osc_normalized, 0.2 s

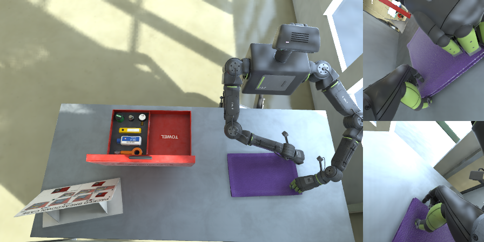R 400 179 838, 1 0 -100, -6 100 0, 30, tips 14 15 124, 15 77 125, 6 43 74, -10 40 66, -21 39 59. L 570 188 837, 26 0 -97, -5 100 -1, 28, tips 15 -17 124, 14 -77 125, 6 -44 74, -10 -40 66, -21 -39 60. Base. Camera 812 -476 2278, -40 0 -92, -3 100 2

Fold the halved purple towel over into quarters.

[0.001, -0.019, -0.004, 0.000, 0.000, 0.000, 0.49, 0.000, 0.007, -0.002, 0.000, -0.023, 0.000, 0.000, 0.000, 0.000, 0.000, 0.000, 0.000, 0.000, 0.000, 0.000, 0.006, -0.016, -0.006, 0.000, 0.000, 0.000, 0.52, -0.005, -0.016, 0.000, -0.005, 0.020, -0.001, 0.000, 0.000, 0.000, 0.000, 0.000, 0.000, 0.000, 0.000, 0.000, 0.000, 0.000, 0.000]
